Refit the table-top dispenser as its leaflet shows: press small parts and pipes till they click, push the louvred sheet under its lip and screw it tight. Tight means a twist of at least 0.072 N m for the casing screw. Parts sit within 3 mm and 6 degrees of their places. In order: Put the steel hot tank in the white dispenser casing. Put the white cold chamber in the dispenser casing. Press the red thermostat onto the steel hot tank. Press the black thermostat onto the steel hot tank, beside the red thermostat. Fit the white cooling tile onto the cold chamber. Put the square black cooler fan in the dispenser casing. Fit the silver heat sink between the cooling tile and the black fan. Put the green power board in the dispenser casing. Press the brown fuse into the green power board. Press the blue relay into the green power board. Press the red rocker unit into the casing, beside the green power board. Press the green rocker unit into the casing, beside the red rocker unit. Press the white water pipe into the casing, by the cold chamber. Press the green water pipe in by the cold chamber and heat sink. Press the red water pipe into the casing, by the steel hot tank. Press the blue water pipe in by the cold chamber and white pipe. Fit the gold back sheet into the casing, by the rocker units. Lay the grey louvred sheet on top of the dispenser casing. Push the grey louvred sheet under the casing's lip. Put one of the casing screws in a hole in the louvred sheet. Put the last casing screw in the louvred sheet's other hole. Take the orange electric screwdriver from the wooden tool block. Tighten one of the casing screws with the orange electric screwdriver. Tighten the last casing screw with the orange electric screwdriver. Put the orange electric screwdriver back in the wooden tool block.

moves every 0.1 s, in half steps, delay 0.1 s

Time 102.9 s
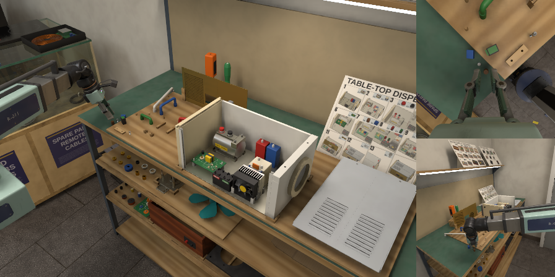C537 R393693558534594505513500401020e368637531

R500534500
R500544500
R500538500
R498524499
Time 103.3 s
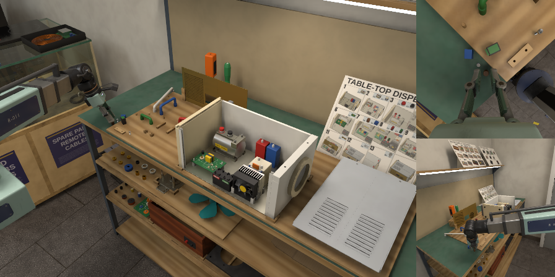C537 R393699558534594505513500401020e368642531

hold
R500504500
R500502500
hold
hold
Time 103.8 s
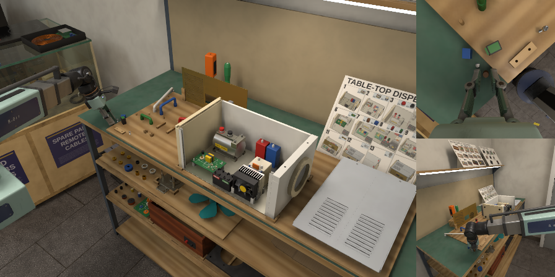C537 R393700558534594505513500401020e368643531

R500500500500500500480
hold
hold
hold
hold
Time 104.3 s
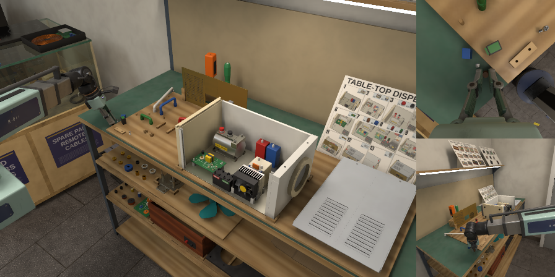C537 R393700558534594505513500401012e368643531

hold
R500490500
R500472500
R505448496500496500500
R515428491500490500500
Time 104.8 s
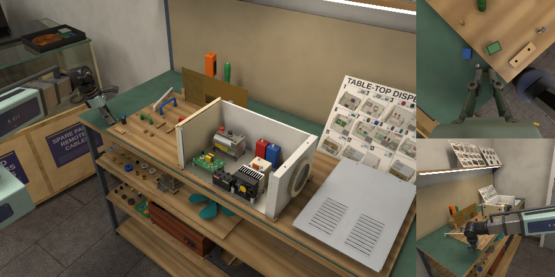C537 R393699558534594505513500401011e368642531

R533412476498480499500
R556402462498472499500
R577400444500464500500
R595404434500456500500
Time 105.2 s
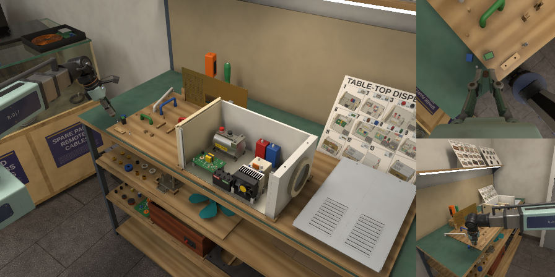C537 R399684554533594508524500403011e374627524

R607410425501450498500
R615418420501444498500
R617424417501440498500
R618430415498438499500
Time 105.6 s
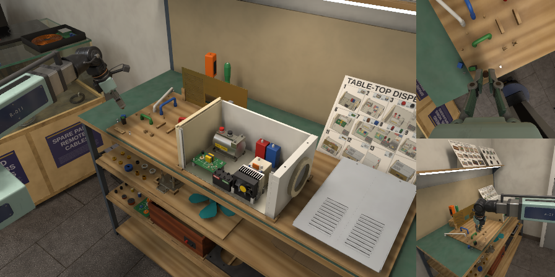C537 R413671544530594516547500412011e385619512

R619432416498434499500
R619434416498432499500
R619432416501430498500
R620434414501428498500
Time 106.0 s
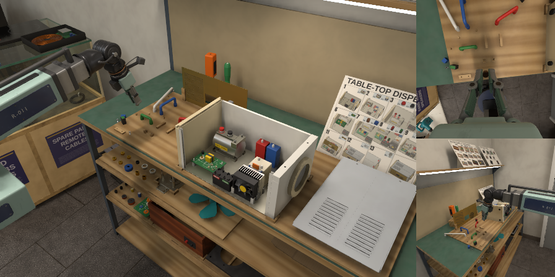C537 R433659530522594525575500434011e404609497

R619432413501426498500
R620432414499426497500
R619434413498426499500
R618434415498426499500
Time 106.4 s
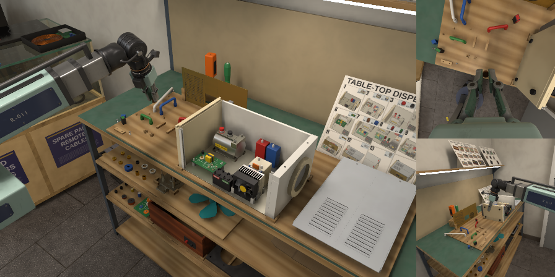C537 R452648516510594533595500469011e426600483

R620442412498428499500
R624450412500428500500
R624478409500430500500
R622514413500432500500
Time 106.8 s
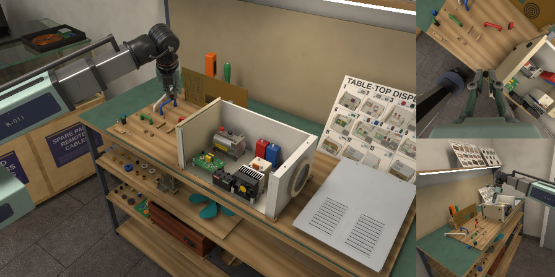C537 R474638500495594534599500514011e458590469

R604558423500434500500
R581600440498438499500
R553632460498442499500
R531650477498446499500
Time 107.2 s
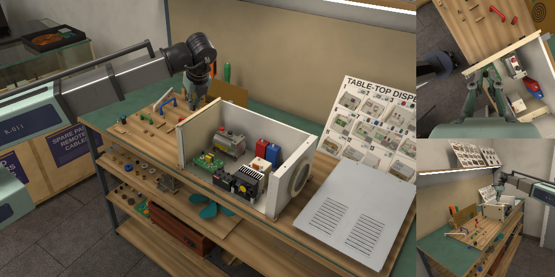C537 R490647488483594530588500548011e478600463

R515652488498452499500
R506642494500458500500
R499624497500466500500
R498604499501474498500
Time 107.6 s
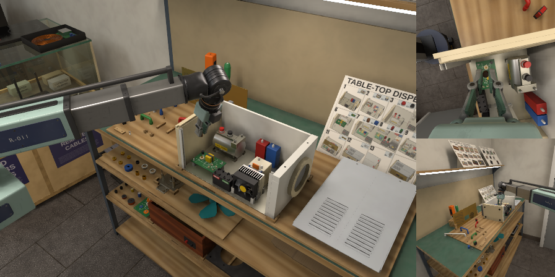C537 R493669486476594525573500568011e483616464

R498582499499482497500
R500560500
R501538498
R501520498500498500500
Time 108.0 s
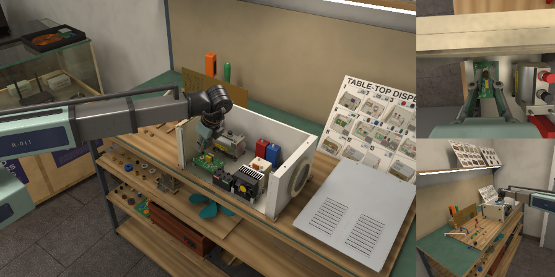C537 R493684486474594522564500577011e484629465

hold
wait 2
R499500502
R501504503
R501508503
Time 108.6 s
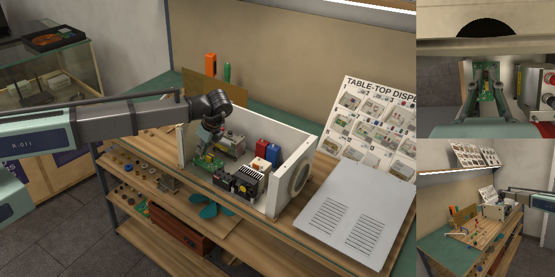C537 R493686486474594522564500577011e484631466

R502512501
R502512501
R500514500
R500512500
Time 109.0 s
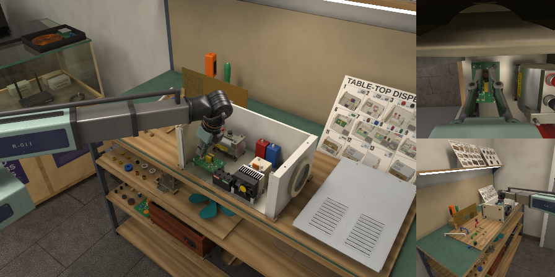C537 R493688486474594522564500577011e484633466

R500512500
R500508500
R500508500
R500508500
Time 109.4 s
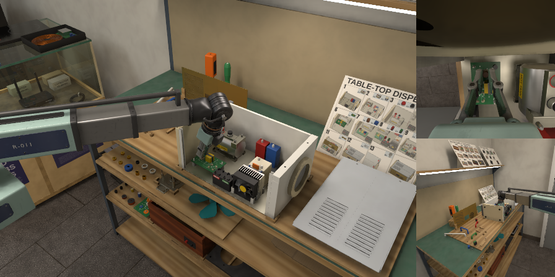C537 R493689486474594522564500577011e484634466

R500510500
R500512500
R500514500
R500516500
R500518500
R500520500
R502502501500500500500
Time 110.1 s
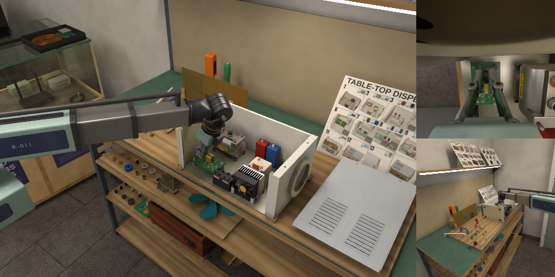C537 R493690486474594522564499577011e485635465

hold
hold
hold
hold
R500500500500500500500
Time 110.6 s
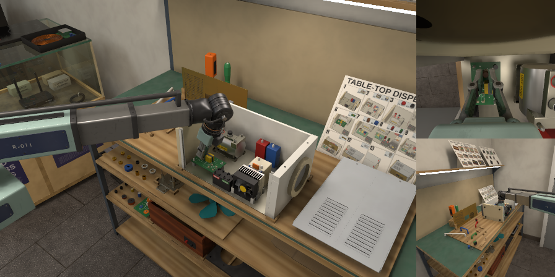C537 R493690486474594522564500577011e485635466

R500500500500500500510
R500500500500500500507
hold
hold
hold
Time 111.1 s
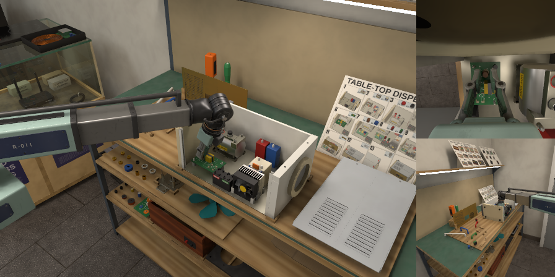C537 R493690486474594522564500577019e485635466

hold
R500482500
R500460500
R500430500498498499500
R500408500497494498500
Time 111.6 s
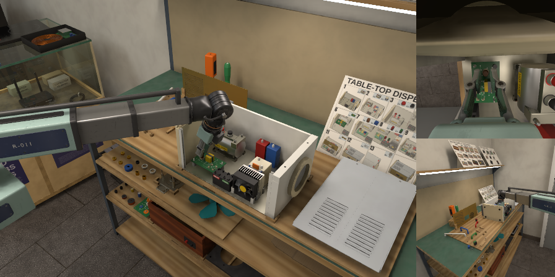C537 R493685486474594522564500577019e485630466

R500382500498492496500
R499364502496488495500
R494348506496486495500
R485342512496484495500
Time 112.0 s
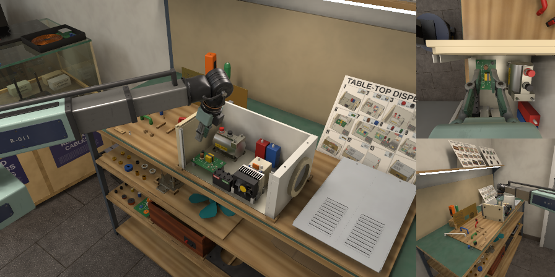C537 R493664486475595518559500581019e484612467

R469348528494482494500
R447364548495480492500
R420406573495478492500
R399450593495478492509
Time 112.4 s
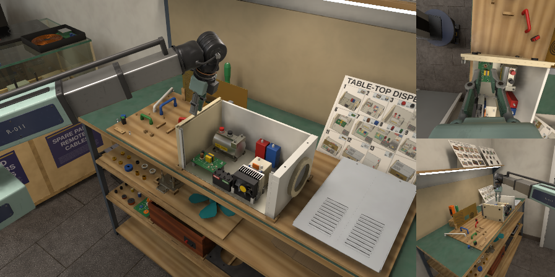C537 R486642492478597513550500586019e477592475

R388500603495476492500
R384534605495476490500
R387556604495476490500
R388568603497476489500
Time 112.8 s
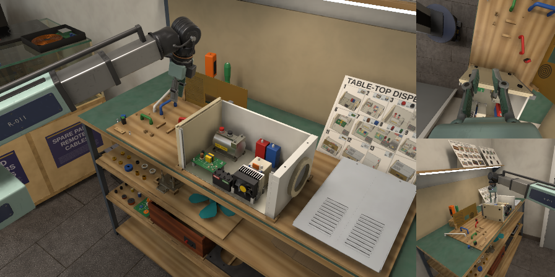C537 R468644509481598507538500592028e458593492

R391572602497476489500
R390574599497476489500
R392574600497476489500
R392572600497476489500
